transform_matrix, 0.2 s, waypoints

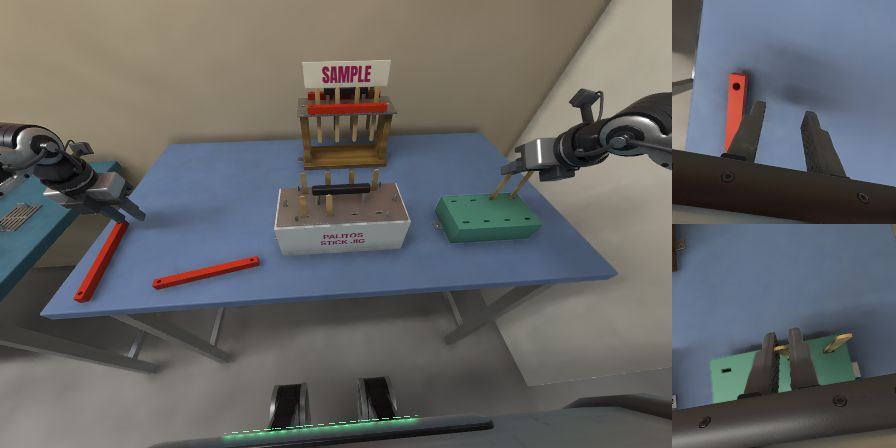R 505 -426 139, 62 0 -78, 0 -100 0, 11. L 504 457 51, 17 1 -99, 6 -100 0, 36. Base. Head -4 50. Camera 117 -5 444, 64 -4 -77, -7 -100 0
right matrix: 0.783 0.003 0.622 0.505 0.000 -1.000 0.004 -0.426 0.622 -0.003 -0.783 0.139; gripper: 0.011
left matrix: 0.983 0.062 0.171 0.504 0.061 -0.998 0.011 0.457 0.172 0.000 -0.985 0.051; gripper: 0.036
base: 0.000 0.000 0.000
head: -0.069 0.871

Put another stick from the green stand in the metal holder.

right matrix: 0.782 0.002 0.623 0.505 0.000 -1.000 0.004 -0.426 0.623 -0.003 -0.782 0.169; gripper: 0.000
